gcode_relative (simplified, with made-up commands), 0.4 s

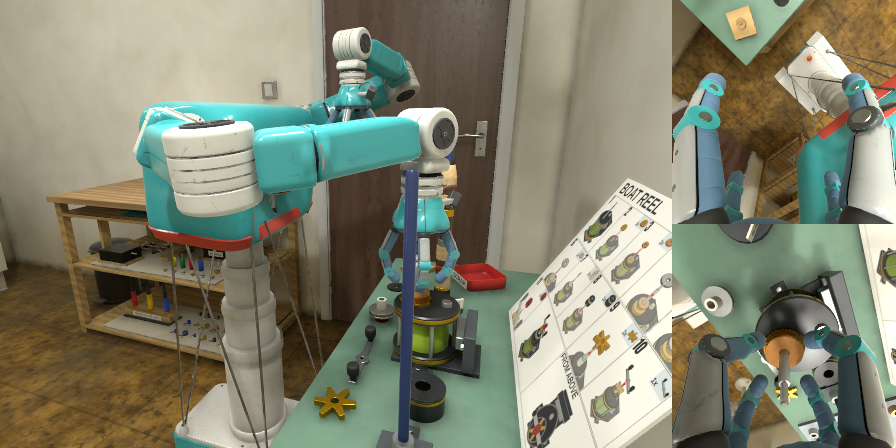R 487 -271 130, -1 -1 -100, 29 -96 1, 51, tips 0 -32 123, 33 0 123, 0 33 123, -32 0 123. L 275 84 307, 0 0 -100, 0 -100 0, 126, tips 0 73 123, 73 0 123, 0 -73 123, -73 0 123. Base. Camera 560 -841 372, -33 91 -27, 94 33 -2

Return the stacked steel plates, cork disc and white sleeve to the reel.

T1 G91 G1 X-10.8 Y4.1 Z62.7 A0.1 B0.0 C0.5 S55.2
T1 M100 (thumb) 0.0 -2.9 0.0
T1 M100 (index) 1.9 0.0 0.1
T1 M100 (middle) 0.0 2.9 0.1
T1 M100 (ring) -3.6 0.0 0.1
